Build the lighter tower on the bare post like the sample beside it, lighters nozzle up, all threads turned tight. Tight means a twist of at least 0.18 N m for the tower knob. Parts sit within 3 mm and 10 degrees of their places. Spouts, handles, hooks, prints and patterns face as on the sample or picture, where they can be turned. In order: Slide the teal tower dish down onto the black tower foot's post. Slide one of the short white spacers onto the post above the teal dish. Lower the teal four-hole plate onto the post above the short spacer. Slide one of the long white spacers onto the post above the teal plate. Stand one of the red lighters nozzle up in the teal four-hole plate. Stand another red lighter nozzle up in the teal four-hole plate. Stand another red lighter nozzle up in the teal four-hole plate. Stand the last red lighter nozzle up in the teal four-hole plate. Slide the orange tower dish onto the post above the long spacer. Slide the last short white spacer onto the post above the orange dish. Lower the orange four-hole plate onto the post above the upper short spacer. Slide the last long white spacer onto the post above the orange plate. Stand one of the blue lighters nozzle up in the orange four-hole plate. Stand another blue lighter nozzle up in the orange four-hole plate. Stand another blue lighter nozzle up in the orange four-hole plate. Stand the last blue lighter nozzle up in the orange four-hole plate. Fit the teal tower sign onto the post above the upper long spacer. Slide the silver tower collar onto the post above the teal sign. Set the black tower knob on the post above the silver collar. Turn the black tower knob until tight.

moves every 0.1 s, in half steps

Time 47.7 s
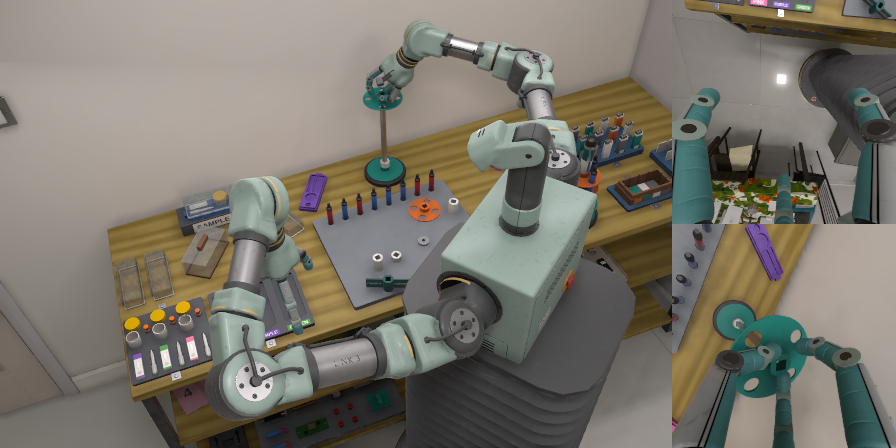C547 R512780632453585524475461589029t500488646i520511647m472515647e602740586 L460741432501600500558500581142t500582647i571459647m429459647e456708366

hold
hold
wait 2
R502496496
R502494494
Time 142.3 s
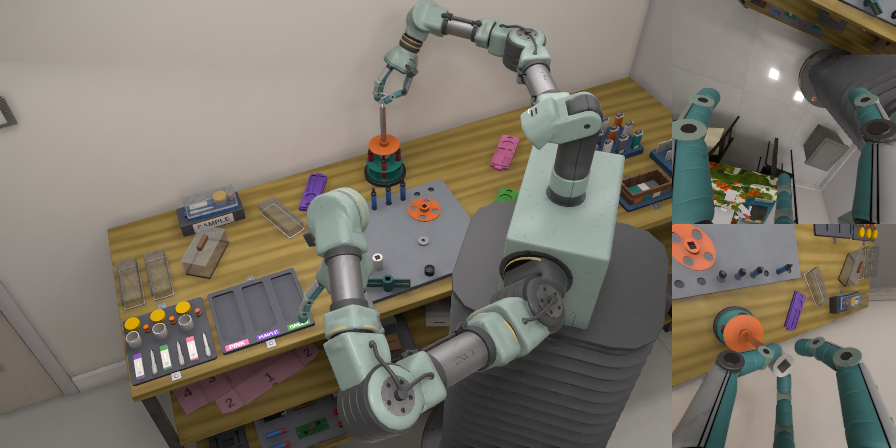C547 R514783631452584473415463537028t500488646i519511646m472516646e601737608 L491741422501600500536500593142t500582647i571459647m429459647e503708358

R502522498
R502520496
R502520496
R502518498
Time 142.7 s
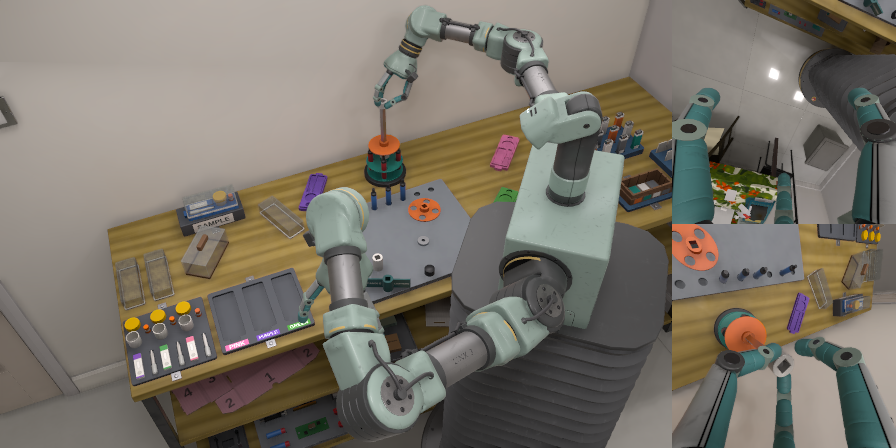C547 R514787631453584472414464537028t500488646i519511646m472516646e601739608 L491741422501600500536500593142t500582647i571459647m429459647e503708358

R502512498
hold
hold
hold
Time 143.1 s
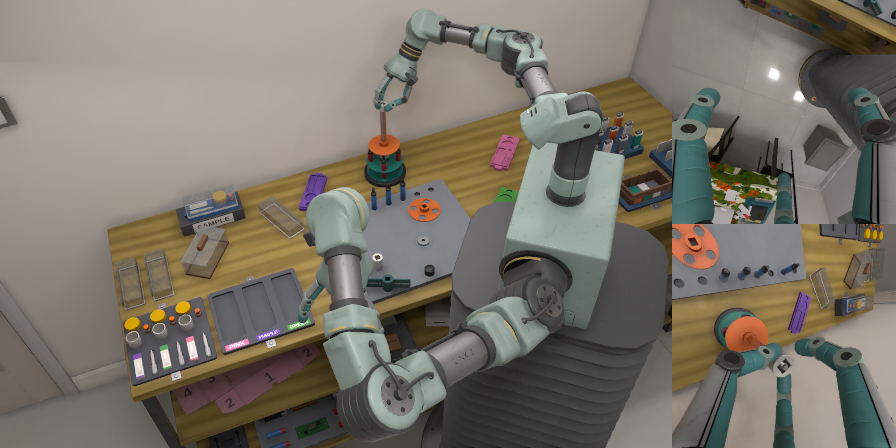C547 R514789631453584472414464537028t500488646i519511646m472516646e601740608 L490741423501600500536500593142t500582647i571459647m429459647e503708358

R502524496
R500554496
R500588498
R500604498
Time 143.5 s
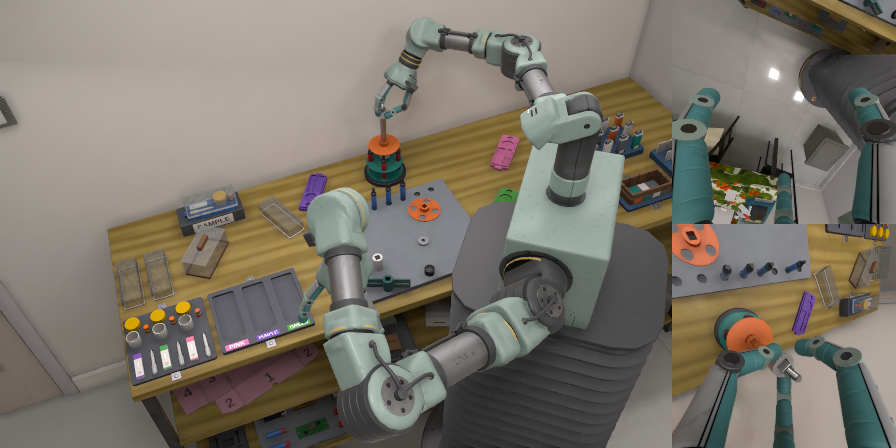C547 R514798631453584472414464537028t500488646i519511646m472516646e600743608 L491741422501600500536500593142t500582647i571459647m429459647e503708358

R502604498
R502592496
R502566498
R502542496
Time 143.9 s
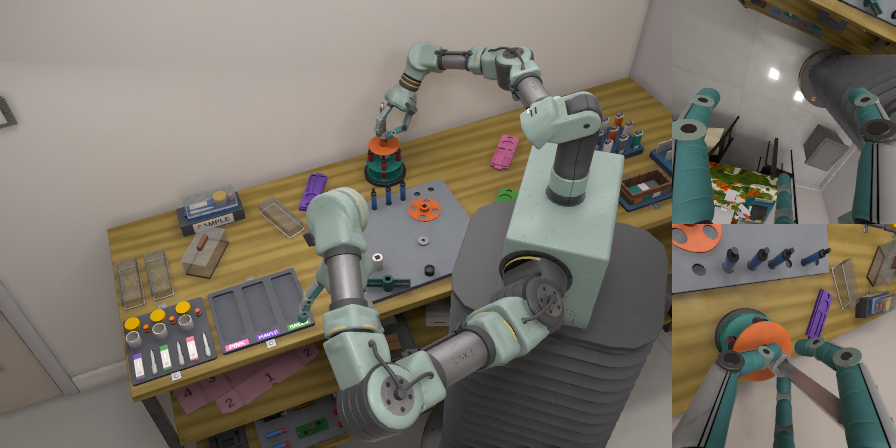C547 R514816631453583472414464537028t500488646i519511646m472516646e598750607 L490741423501600500536500593142t500582647i571459647m429459647e503708358

R502518498
hold
hold
hold
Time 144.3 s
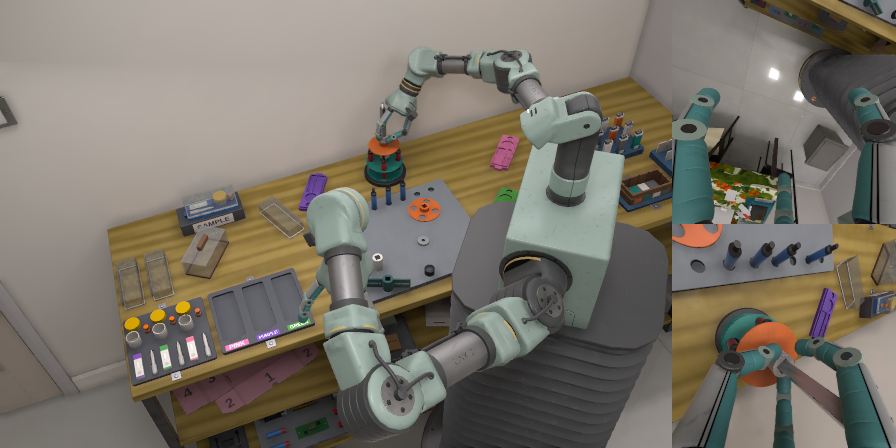C547 R514818631453583472414464537028t500488646i519511646m472516646e597752607 L491741422501600500536500593142t500582647i571459647m429459647e503708358

Rt500500501m489506500
hold
Rm489506500
Rm495503499
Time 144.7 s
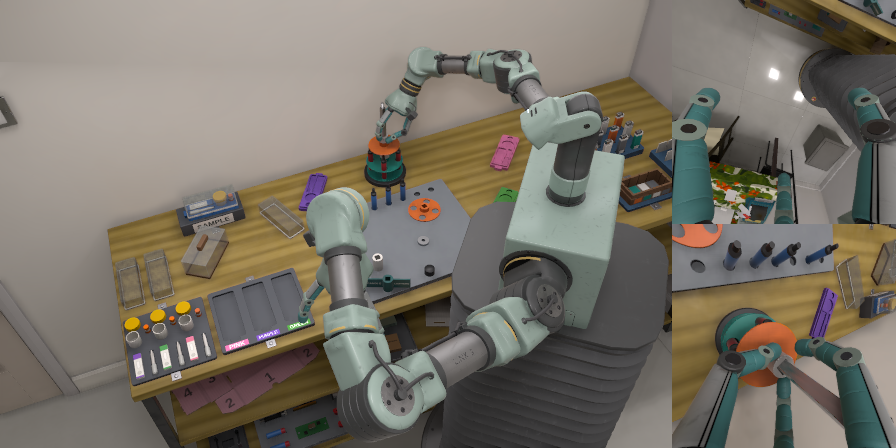C547 R514818631453584472414464537035t500488647i519511646m463521646e597752607 L491741422501600500536500593142t500582647i571459647m429459647e503708358

Rm501500500
Rt500501498
Rt500502498
Rt500502497m502499500
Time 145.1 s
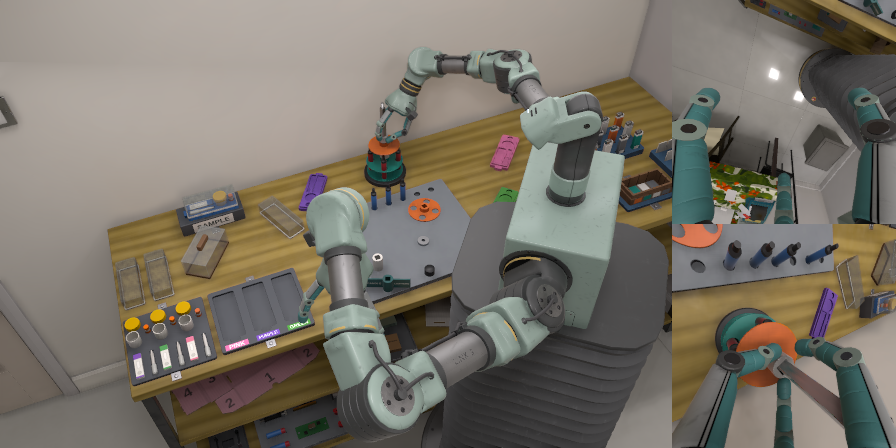C547 R514818631453584472414464537035t500488646i519511646m463521646e597752607 L491741422501600500536500593142t500582647i571459647m429459647e503708358

Rt500501499
hold
Rt500500501
Rt500500502
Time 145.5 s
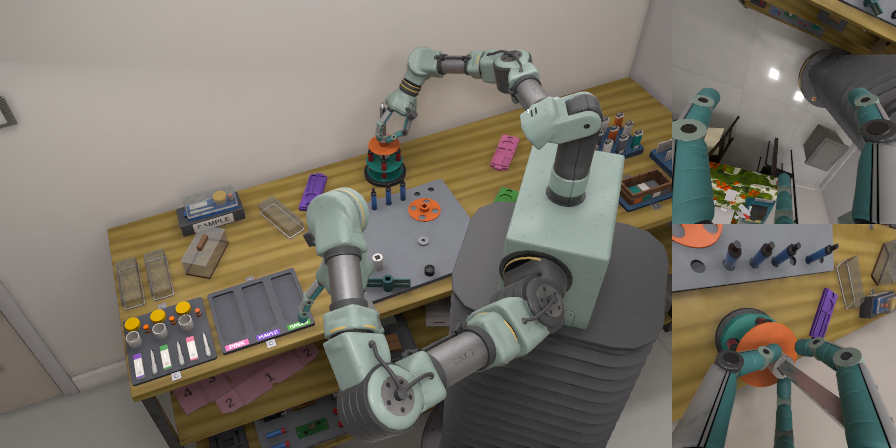C547 R514818631453584472414464537034t500488646i519511646m464521646e597752607 L491741422501600500536500593142t500582647i571459647m429459647e503708358

Rt500501502
Rt500501502
R504494498
R514478501
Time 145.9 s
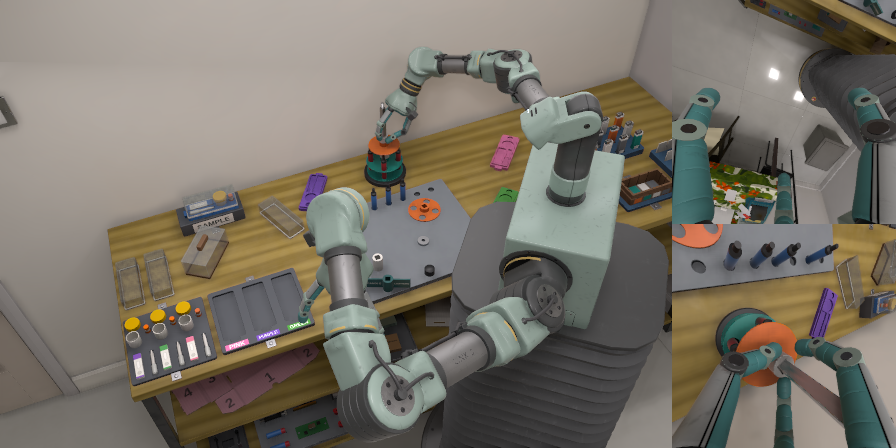C547 R515818631453584472414464537034t500488649i519511646m464521646e597752607 L491741422501600500536500593142t500582647i571459647m429459647e503708358

R526458504t500500498
R539434511
R551428510e540464507
R557448490502490500500m500500501
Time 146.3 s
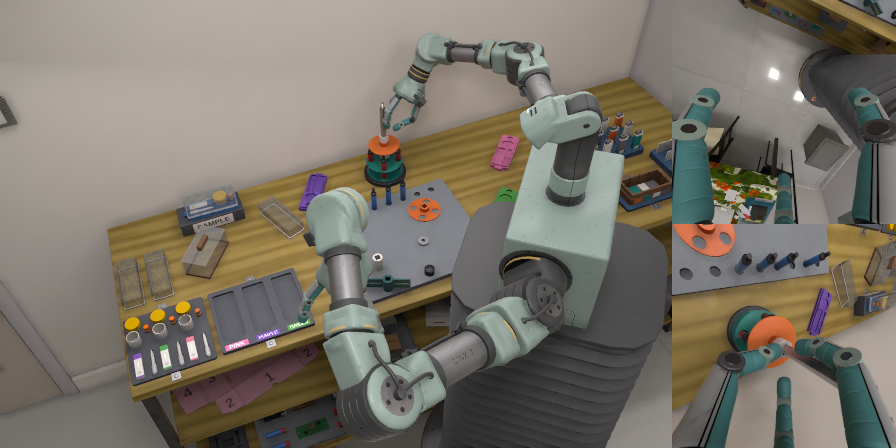C547 R522807634453584472414464537034t500489647i519511646m464521646e604747607 L491741422501600500536500593142t500582647i571459647m429459647e503708358

R559484460504480500500
R555522434504472498500
R554544420504468498500
R551554411504466500500
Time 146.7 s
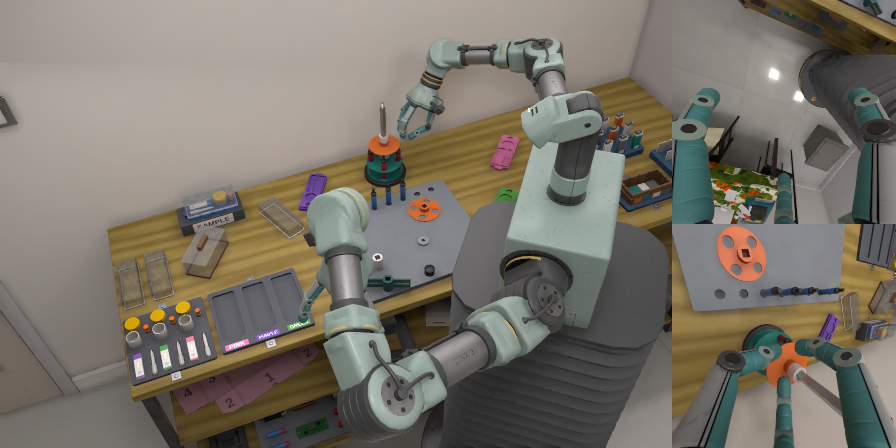C547 R532812622458585467409463520034t500489647i519511646m464521647e615745607 L491741422501600500536500593142t500582647i571459647m429459647e503708358

R553556410504466500500
R553554410504466502500
R553554410502466502500
R551552411502468502500
